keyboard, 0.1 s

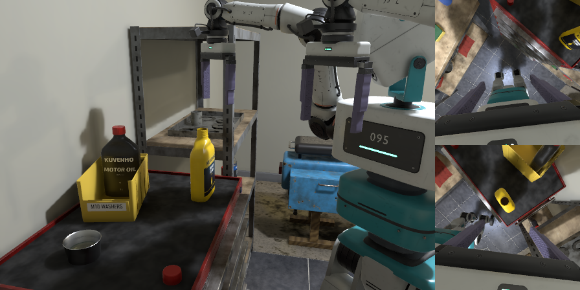R -1 160 1062, 0 100 0, -53 0 85, 128. L 247 160 728, 0 100 0, -53 0 85, 128. Camera 473, 0 29 96, 100 0 0

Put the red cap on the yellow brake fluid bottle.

R> x4
